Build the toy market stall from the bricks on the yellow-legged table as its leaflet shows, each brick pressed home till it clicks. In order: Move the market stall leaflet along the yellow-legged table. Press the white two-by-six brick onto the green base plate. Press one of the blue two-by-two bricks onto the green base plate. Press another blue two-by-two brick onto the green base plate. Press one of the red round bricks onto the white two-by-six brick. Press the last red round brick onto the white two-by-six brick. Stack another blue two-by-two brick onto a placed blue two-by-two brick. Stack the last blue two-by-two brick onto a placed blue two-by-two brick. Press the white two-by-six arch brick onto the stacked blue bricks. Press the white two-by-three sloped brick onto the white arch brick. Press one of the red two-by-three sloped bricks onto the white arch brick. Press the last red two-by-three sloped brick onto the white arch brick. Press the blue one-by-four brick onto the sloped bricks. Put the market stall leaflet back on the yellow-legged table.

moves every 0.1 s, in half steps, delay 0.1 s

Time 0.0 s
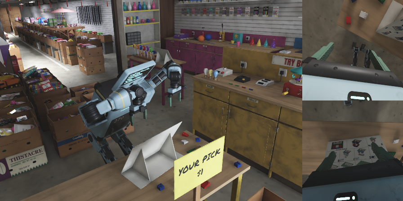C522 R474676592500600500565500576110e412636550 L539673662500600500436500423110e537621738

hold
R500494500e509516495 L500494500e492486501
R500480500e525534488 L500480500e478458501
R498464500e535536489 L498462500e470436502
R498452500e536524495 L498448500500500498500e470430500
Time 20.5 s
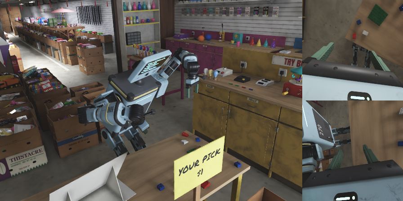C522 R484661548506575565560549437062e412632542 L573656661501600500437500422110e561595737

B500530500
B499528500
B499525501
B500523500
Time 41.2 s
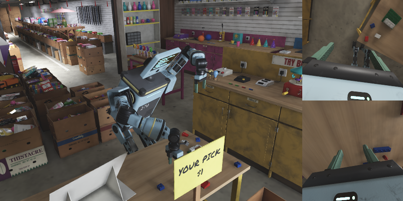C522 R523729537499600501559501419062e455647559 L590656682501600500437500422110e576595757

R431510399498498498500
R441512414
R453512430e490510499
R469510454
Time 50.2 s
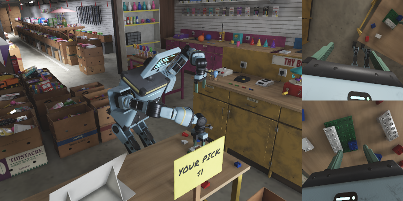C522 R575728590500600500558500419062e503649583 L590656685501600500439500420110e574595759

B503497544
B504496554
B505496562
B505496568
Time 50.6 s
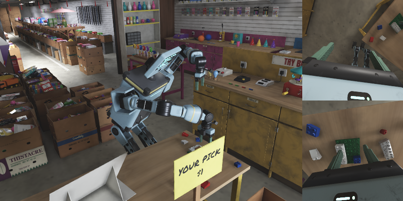C522 R591728607500600500570500429062e521649588 L592656702501600500453500412110e564595773

B505496573
B506495577
B506495578
B506495578
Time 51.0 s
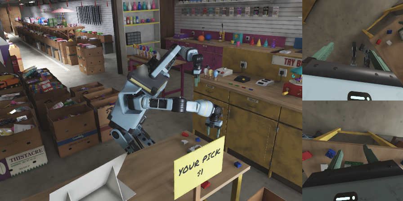C522 R610728634499600500585500447062e547649600 L589656728501600500474500404110e546595791

B506496576
B506496573
B505496568
B504496561
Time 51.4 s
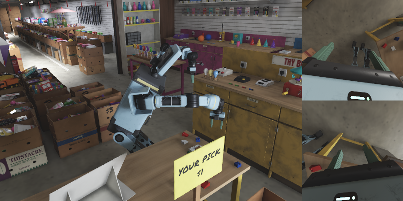C522 R622728665499600500594500466062e568649617 L581656751501600500496500400110e525595803

B504497552
B503497542
B502498532
B501499521
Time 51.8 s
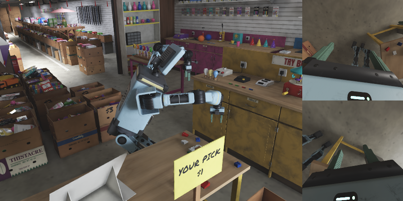C522 R626728684499600500598500479062e578649630 L574656764501600500509500400110e512595808

B501499510
hold
hold
hold
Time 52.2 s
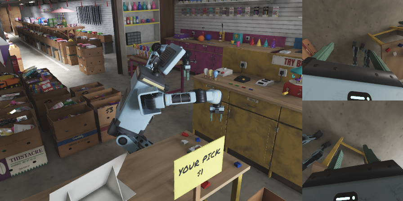C522 R627728686500600500598500481062e579649631 L573656765501600500511500401110e510595809

hold
R501490490500502500500
R502480471500506500500
R503476437500512500500
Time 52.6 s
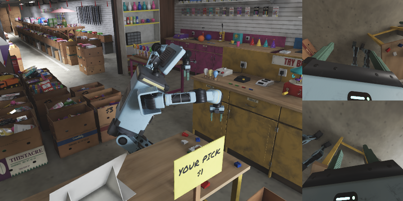C522 R627727685500600500598500480062e579648630 L573656766501600500511500401110e510595809

R504480404500520500500
R507488382500526500500
R507494372500528500500
R507500368500528500500e475490411
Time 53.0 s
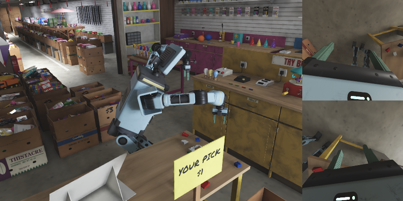C522 R628723660500600500593500462062e576644609 L573656765501600500511500401110e510595809

R507502368500528500500e472492419
R507504368500528500500
R507506368500528500500
R507510368498526500500
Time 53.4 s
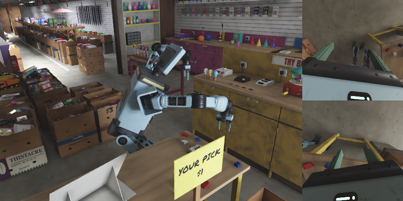C522 R629724631500600500582500443062e569644591 L573656766501600500511500401110e510595809

R507510368498526500500
R505512368500528502500e469508452
R505512368500528500500
R507512370500528500500
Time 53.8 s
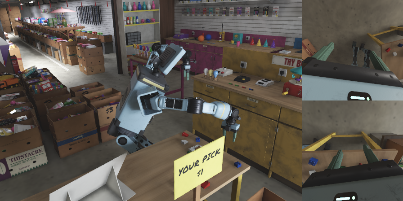C522 R631726603500600500569500428062e562646580 L573656765501600500511500401110e510595809

R507516370500528500500
R507516372500528500500
R506516378500526500500
R505516396500522498500
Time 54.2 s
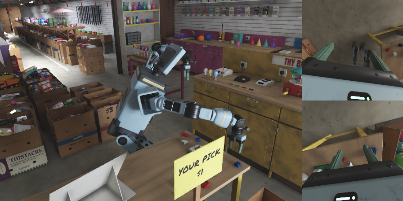C522 R632729578499600501555501416062e559650576 L573656765501600500511500401110e510595809

R504516417498516498500
R502512445498512500500
R502508469
R502506488500502500500
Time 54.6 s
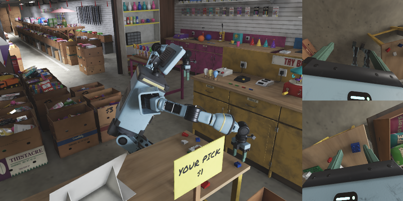C522 R632732562500600500545500411062e560656577 L573656765501600500511500401110e510595809

hold
hold
R500500500
R500500498
R493504493500502500500
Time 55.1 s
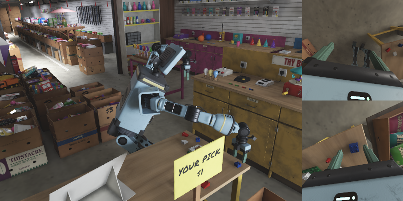C522 R633733561500600500545500410062e561657578 L573656765501600500511500401110e510595809

R488510490500504500500
R488520490500504498500
R491530495500502500483
R495534497
